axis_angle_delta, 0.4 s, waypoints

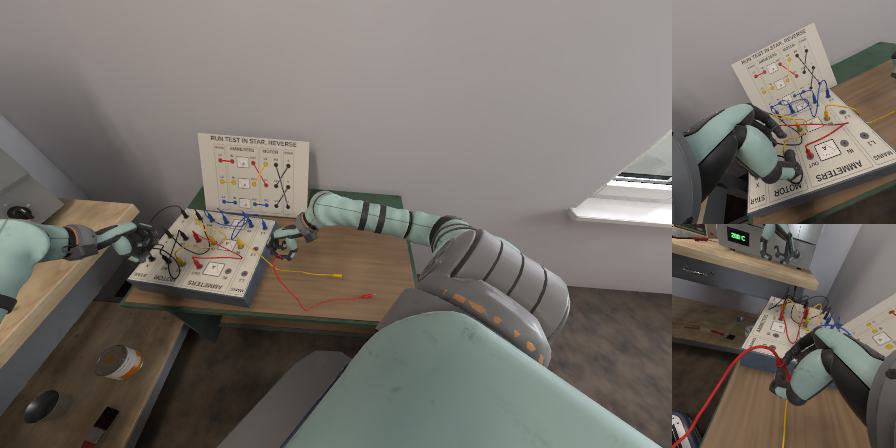R 405 -212 166, -19 46 -87, 93 37 -1, 2, tips 15 30 90, 15 49 92, 5 38 53. L 584 3 239, -26 -27 -93, -72 69 0, 11, tips 14 -22 90, 14 -57 92, 6 -36 62. Base. Head -46 46. Camera 86 -60 698, 42 -50 -75, -72 -69 5

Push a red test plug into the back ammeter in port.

right position: 4.5 7.1 -0.4; rotation: 0.53 0.09 -0.84 26.3; gripper: 0.0; thumb: 0.1 0.9 -0.5; index: 0.2 -1.0 -0.6; middle: 0.0 -0.1 0.1
left position: 0.0 0.0 0.0; gripper: 1.1; thumb: 0.0 0.0 0.0; index: 0.0 0.0 0.0; middle: 0.0 0.0 0.0
base: 0.0 0.0 0.0
head: 0.1 0.0
